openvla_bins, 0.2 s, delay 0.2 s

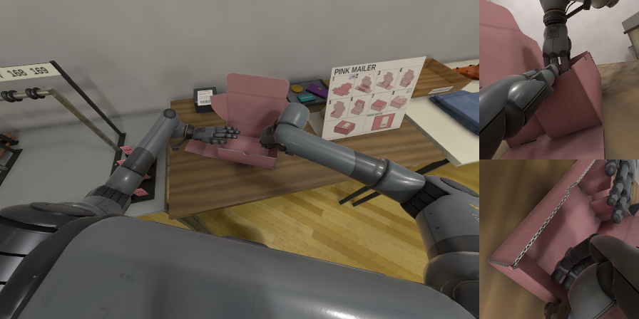R 147 -59 669, 45 27 85, -87 -10 49, 26, tips 16 25 122, 25 68 123, 6 68 123, -15 69 121. L -83 -53 720, 57 56 60, -82 42 39, 28, tips 57 -103 74, 33 -143 97, 6 -153 101, -22 -141 99. Base. Head 12 58. Camera 1371, 0 -53 -85

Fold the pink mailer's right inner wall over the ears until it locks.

130 128 131 149 112 127 0 128 131 126 128 125 127 128 126 128 128 125 128 128 128 128 128 128 128 74 129 128 128 128 128 128 128 128 128 128 127 128 128 128 128 128 128
